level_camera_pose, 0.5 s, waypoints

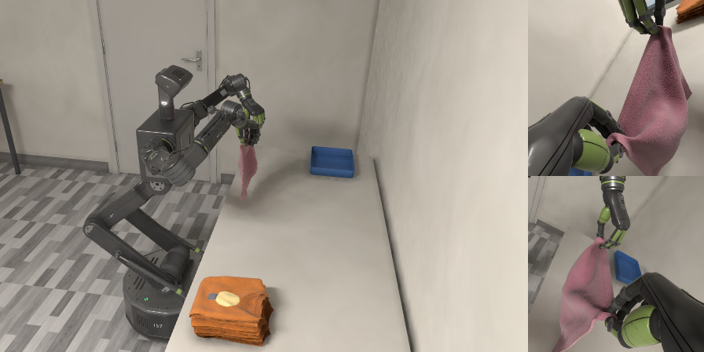R -45 732 1643, 7 99 12, 46 -14 88, 0, tips 18 43 123, 22 58 126, 5 56 124, -12 52 122, -28 54 109. L -21 767 1875, 6 100 -8, -68 10 73, 0, tips 14 -43 122, 22 -58 125, 4 -58 126, -12 -52 122, -28 -53 109. Base. Camera 1827, 2 47 88, 100 -4 0
R489683661507599512546486588000t500500500i500500500m500500500r500500500l500500500 L495692719506600492432510573000t500500500i500500500m500500500r500500500l500500500 B500500500

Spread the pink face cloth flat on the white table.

R489687661507599512546486587000t499513495i499488496m499496499r500501500 L495696719506600493432509573000t503487495i499510497m500506497
